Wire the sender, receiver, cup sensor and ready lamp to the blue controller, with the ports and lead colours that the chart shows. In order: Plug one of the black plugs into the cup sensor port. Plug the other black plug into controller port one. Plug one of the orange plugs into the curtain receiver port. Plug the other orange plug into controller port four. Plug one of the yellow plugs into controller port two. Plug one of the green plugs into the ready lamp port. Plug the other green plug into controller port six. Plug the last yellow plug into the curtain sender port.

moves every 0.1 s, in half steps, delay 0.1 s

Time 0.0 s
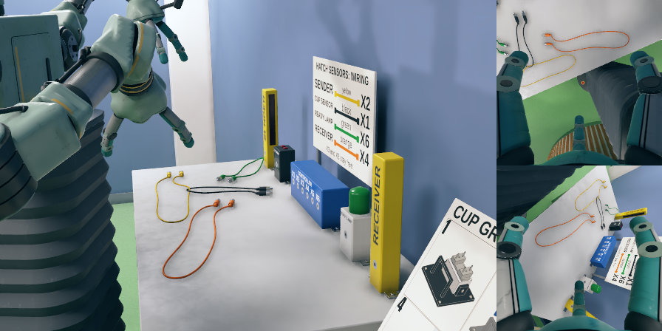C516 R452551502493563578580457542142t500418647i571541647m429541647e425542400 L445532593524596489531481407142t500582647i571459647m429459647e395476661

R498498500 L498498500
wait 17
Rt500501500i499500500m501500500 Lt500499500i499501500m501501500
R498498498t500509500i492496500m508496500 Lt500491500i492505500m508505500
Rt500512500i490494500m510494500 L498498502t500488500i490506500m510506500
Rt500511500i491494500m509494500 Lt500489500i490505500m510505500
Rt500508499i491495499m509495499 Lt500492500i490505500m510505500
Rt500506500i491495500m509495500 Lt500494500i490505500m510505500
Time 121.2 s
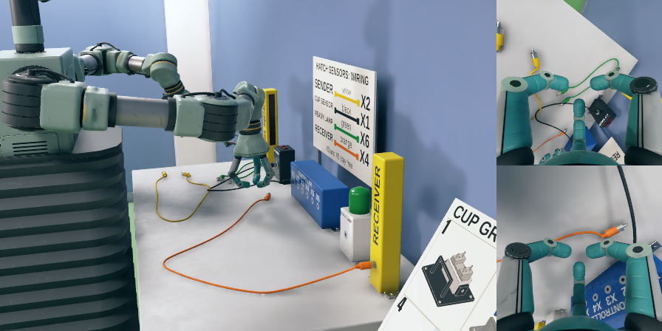C516 R499621620501600501594498533025t500479632i518510632m482510632e477560552 L454598701534590527527464589034t500525633i521488633m479488633e376541724

R498530504
R498532500500500500500
R498536498
R498536498
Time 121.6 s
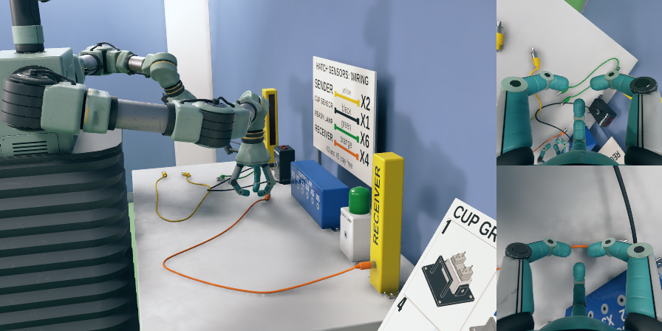C516 R499627621500600500594500534026t500479633i518510632m482511632e475564555 L454598700534590527527463589034t500525633i521488633m479488633e376541724

R498528498
R498522498
R498512498
R498506498
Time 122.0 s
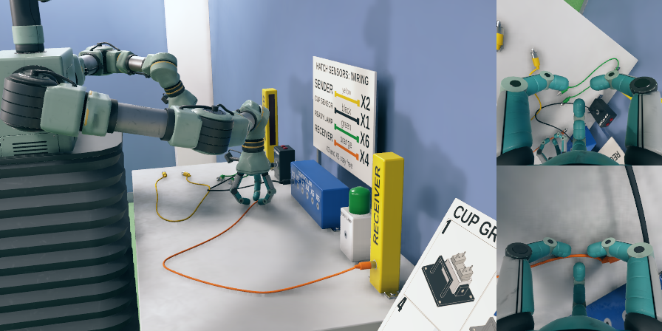C516 R499633621500600500594500534026t500479633i518510632m482511632e474567555 L454598701534590527527463589034t500525633i521488633m479488633e376541724

R498502498
hold
hold
hold
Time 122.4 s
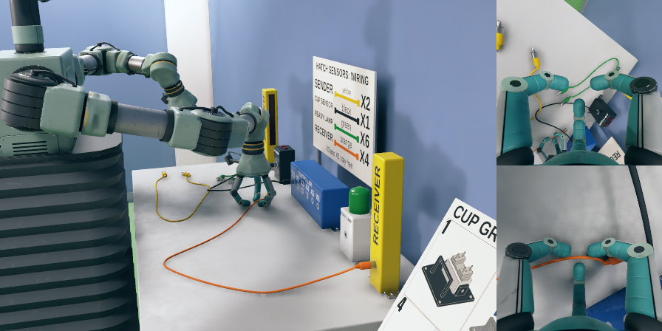C516 R499633621500600500594500534026t500479632i518510632m482511632e474567555 L454598701534590527527463589034t500525633i521488633m479488633e376541724

hold
Rt500502500i499499500m501499500
Rt500505500i496498500m504498500
Rt500505500
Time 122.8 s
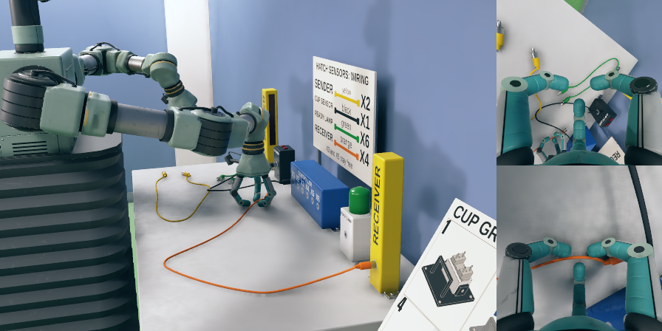C516 R499633622500600500594500534025t500480632i518510632m482510632e474567555 L454598701534590527527463589034t500525633i521488633m479488633e376541724

Rt500504500i496498500m504498500
Rt500503500i496498500m504498500
Rt500503500i496498500m504498500
Rt500503501i496498501m504498501
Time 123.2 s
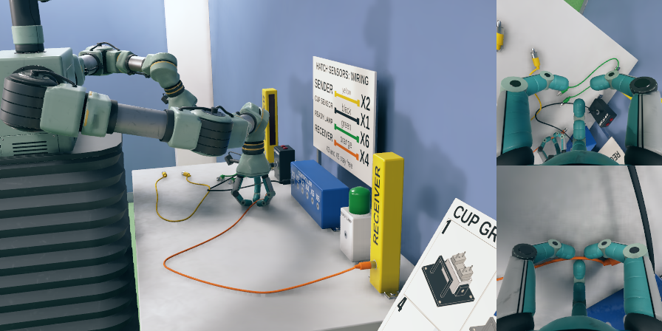C516 R499633622500600500594500534014t500486632i513508632m487508632e474567555 L454598701534590527527463589034t500525633i521488633m479488633e376541724

Rt500504501i496498501m504498501
Rt500504500i496498500m504498500
Rt500505500i496497500m504497500
Rt500505500i495497500m505497500
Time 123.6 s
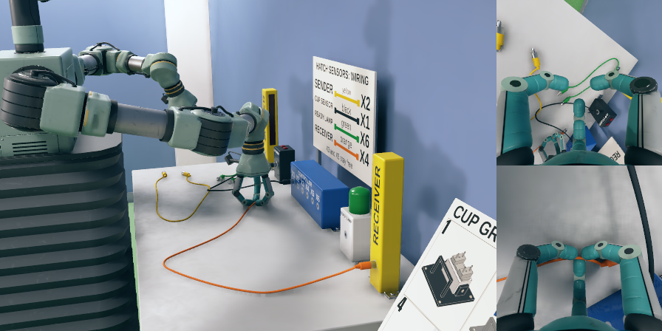C516 R499633622500600500594500534007t500489633i510506633m490506633e474567555 L454598701534590527527463589034t500525633i521488633m479488633e376541724

Rt500505500
Rt500500499i499499499m503498499
Rt500506496i493495495m507496495
Rt500511492i486491489m514492489
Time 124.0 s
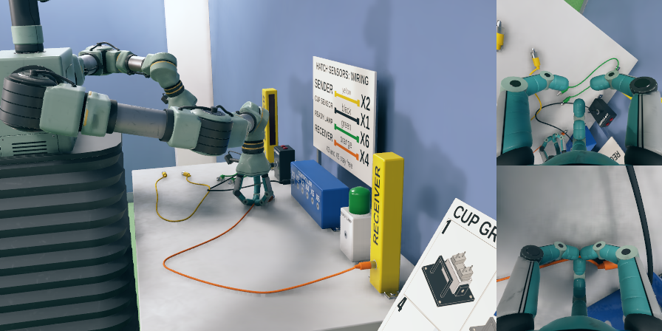C516 R499633622500600500594500534003t500491634i509505634m492505634e474567555 L454598701534590527527463589034t500525633i521488633m479488633e376541724

Rt500516489i481489483m519489483
Rt500515489
R492498495
R482496497
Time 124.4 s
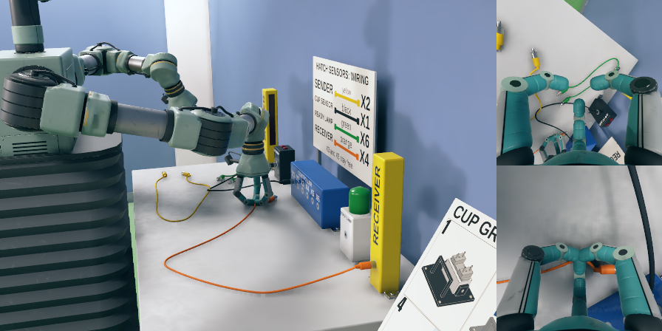C516 R499633622500600500594500534000t500494632i505503632m494504632e474567555 L454598701534590527527463589034t500525633i521488633m479488633e376541724

R462494497
R442494498e501510488
R424496499
R414496498
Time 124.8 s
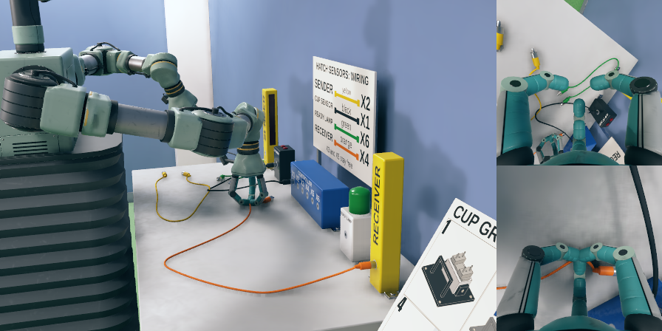C516 R493633622500600500594500534000t500494632i505503632m494505632e475568553 L454598701534590527527463589034t500525633i521488633m479488633e376541724

R410498500
R412496500
R428498499
R446496498
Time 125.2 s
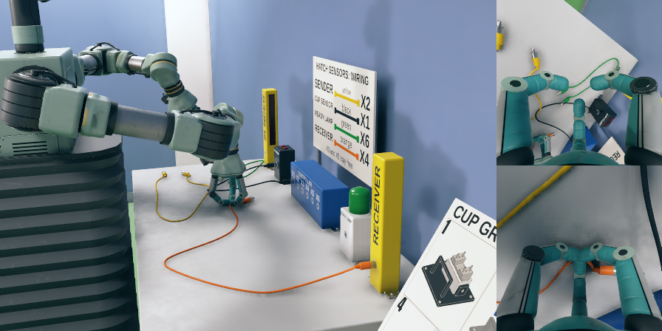C516 R478633622500600500594500534000t500494632i505503632m494504632e475568552 L454598701534590527527463589034t500525633i521488633m479488633e376541724

R468498498t500507493i490494490m512492489
Rt500492499i505503498m496501498
Rt500481502i519511503m481510503
Rt500476504i520512504m477513504
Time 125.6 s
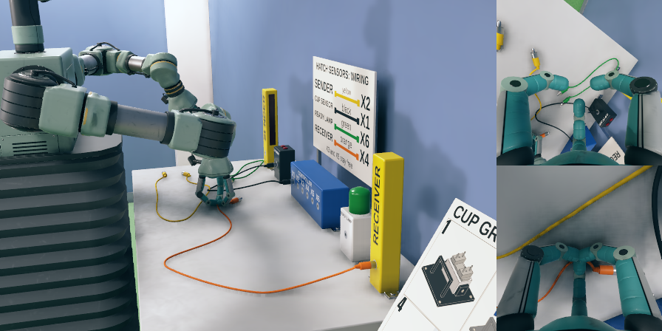C516 R473633622500600500594500534003t500490631i507504631m492505631e475568552 L454598701534590527527463589034t500525633i521488633m479488633e376541724

Rt500478503i522513504m479512503
Ri512507501
R498500496t500491501m492505501
Rt500494501i502501500m495503501
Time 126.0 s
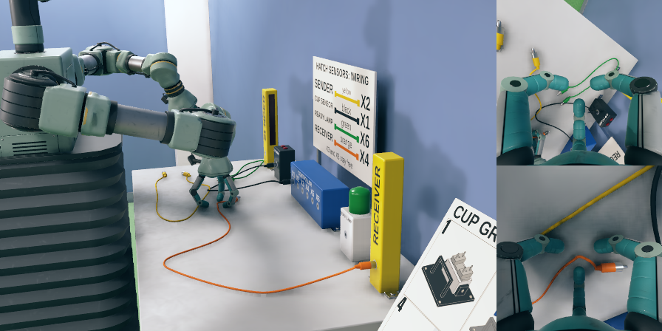C516 R473633622500600500594500534051t500466634i529517635m471517634e475568552 L454598701534590527527463589034t500525633i521488633m479488633e376541724

R498494496
R498486496t500498501
R498472496m498501501
R498454498t500502500m502499500
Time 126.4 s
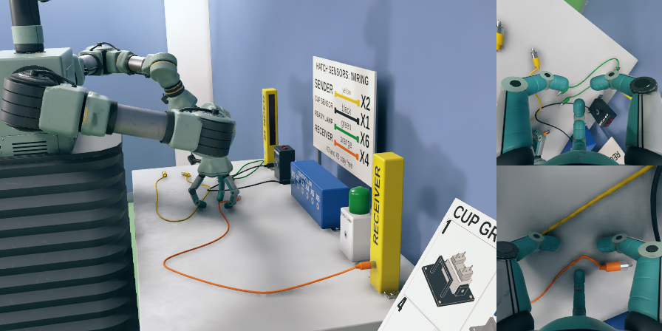C516 R473632622500600500594500534058t500462635i530517635m467519635e475566552 L454598701534590527527463589034t500525633i521488633m479488633e376541724

R498440498t500504499m503498500
R498432498
R500434498t500502500m502499500
R500444498e506464500
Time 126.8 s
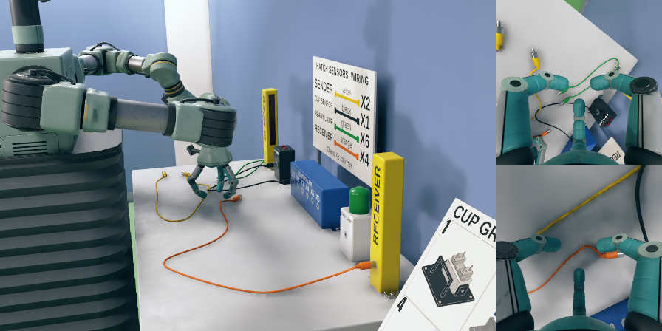C516 R473623622500600500594500534053t500466635i530517635m470518635e477559552 L454598701534590527527463589034t500525633i521488633m479488633e376541724

R498462498e502484502
R498478498e500494502
hold
hold
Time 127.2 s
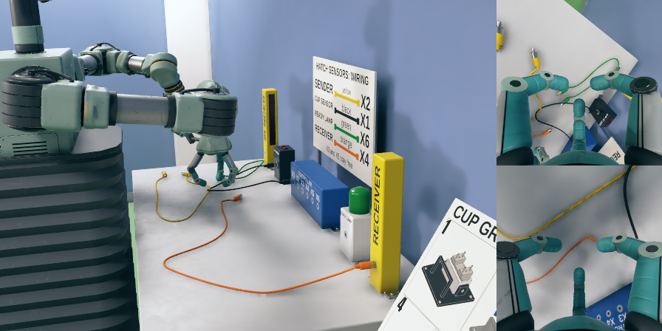C516 R473617622500600500594500534053t500466635i530517635m470517635e478556552 L454598701534590527527463589034t500525633i521488633m479488633e376541724

hold
hold
hold
hold
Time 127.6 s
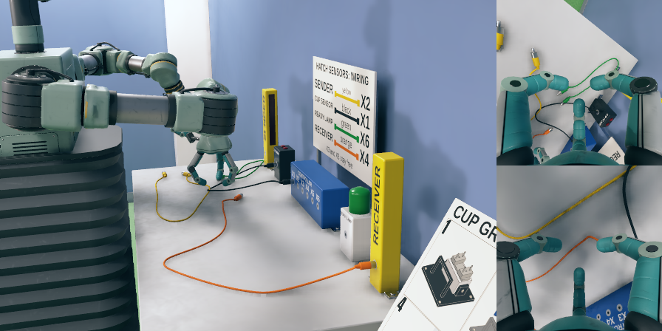C516 R473617622500600500594500534053t500466635i530517635m470517635e478556552 L454598701534590527527463589034t500525633i521488633m479488633e376541724

hold
hold
hold
hold
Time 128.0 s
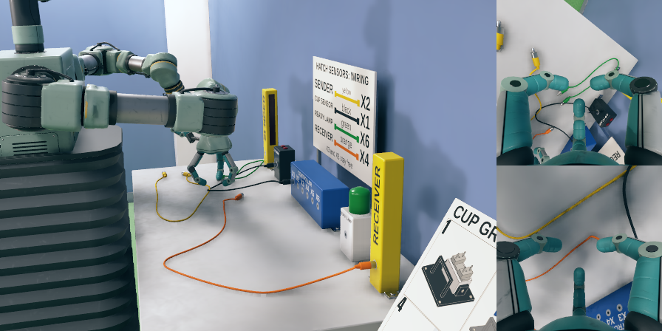C516 R473617622500600500594500534053t500466635i530517635m470517635e478556552 L454598701534590527527463589034t500525633i521488633m479488633e376541724

hold
hold
hold
hold
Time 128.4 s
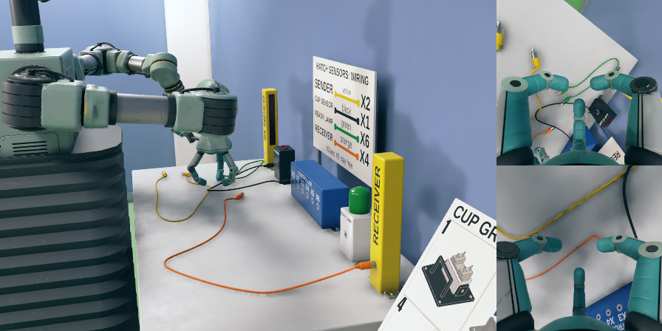C516 R473617622500600500594500534053t500466635i530517635m470517635e478556552 L454598701534590527527463589034t500525633i521488633m479488633e376541724

hold
hold
hold
hold
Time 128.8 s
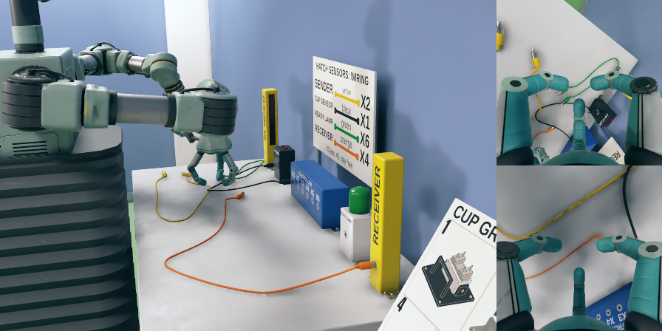C516 R473617622500600500594500534053t500466635i530517635m470517635e478556552 L454598701534590527527463589034t500525633i521488633m479488633e376541724

hold
hold
hold
hold
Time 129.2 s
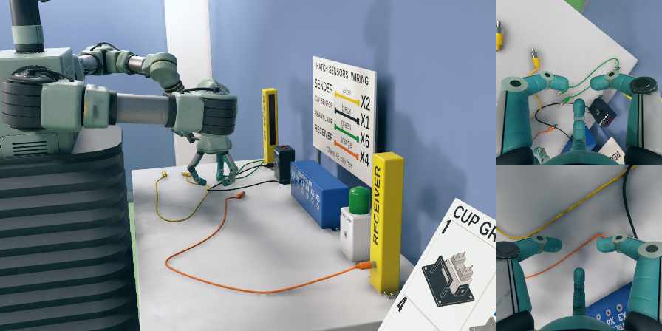C516 R473617622500600500594500534053t500466635i530517635m470517635e478556552 L454598701534590527527463589034t500525633i521488633m479488633e376541724

hold
hold
hold
hold
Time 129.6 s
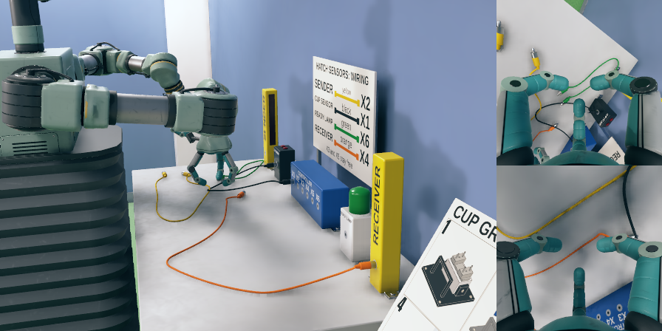C516 R473617622500600500594500534053t500466635i530517635m470517635e478556552 L454598701534590527527463589034t500525633i521488633m479488633e376541724

hold
hold
hold
hold
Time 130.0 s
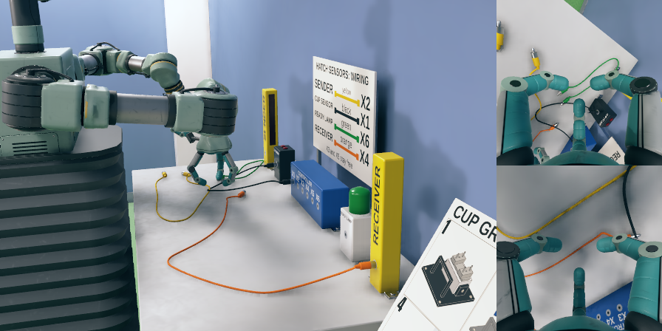C516 R473617622500600500594500534053t500466635i530517635m470517635e478556552 L454598701534590527527463589034t500525633i521488633m479488633e376541724

hold
hold
hold
hold
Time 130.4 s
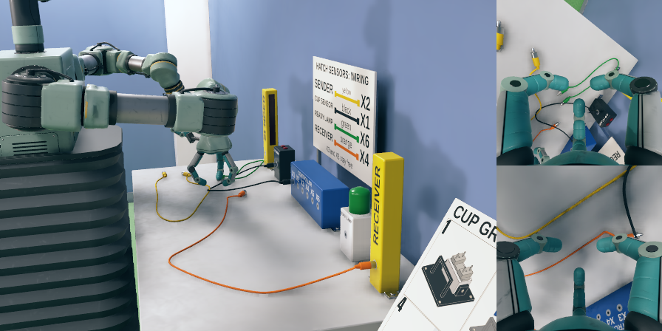C516 R473617622500600500594500534053t500466635i530517635m470517635e478556552 L454598701534590527527463589034t500525633i521488633m479488633e376541724

hold
hold
hold
hold
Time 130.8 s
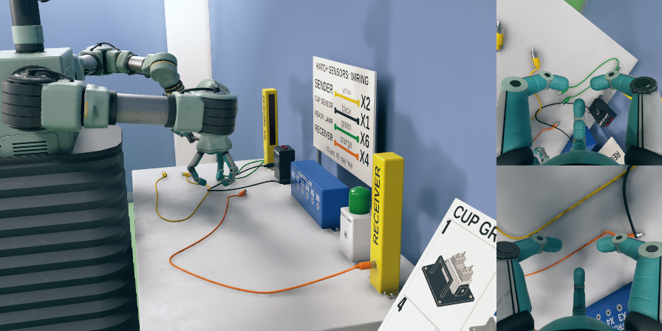C516 R473617622500600500594500534053t500466635i530517635m470517635e478556552 L454598701534590527527463589034t500525633i521488633m479488633e376541724

hold
hold
hold
hold
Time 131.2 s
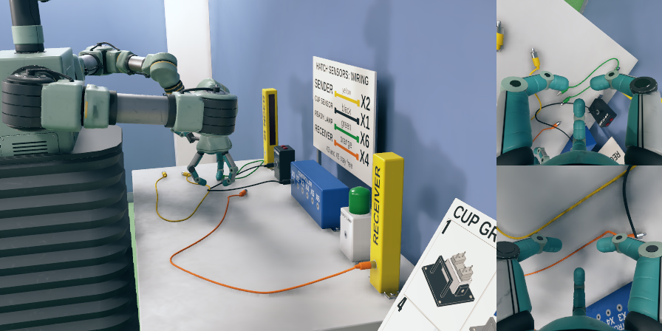C516 R473617622500600500594500534053t500466635i530517635m470517635e478556552 L454598701534590527527463589034t500525633i521488633m479488633e376541724

hold
hold
hold
hold
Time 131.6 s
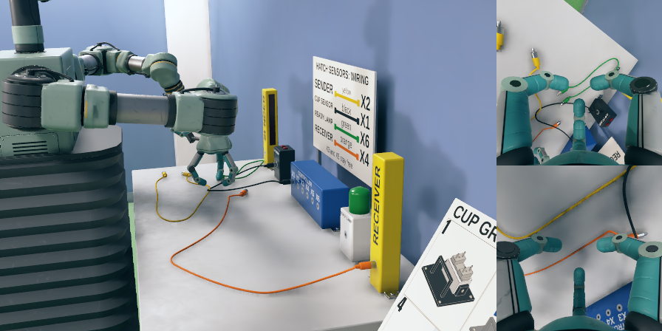C516 R473617622500600500594500534053t500466635i530517635m470517635e478556552 L454598701534590527527463589034t500525633i521488633m479488633e376541724

hold
hold
hold
hold
